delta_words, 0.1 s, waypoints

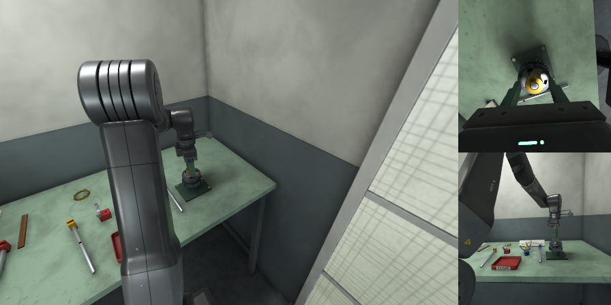R -159 506 627, 0 100 -1, 37 0 -93, 58. Base. Camera 1470, 0 56 83, 100 0 0

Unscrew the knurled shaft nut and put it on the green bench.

R left 1 away 1 tipaway 0 close 40 B500500500
